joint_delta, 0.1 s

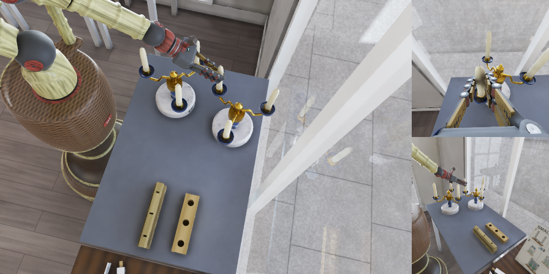R joints -33 -43 96 79 67 -23 126, 588 249 260, 85 13 -51, 17 -99 3, 21. Torso joints 253. Camera 762 -411 1247, -11 38 -92, 92 39 5

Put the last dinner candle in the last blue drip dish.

R497524503499479493525491
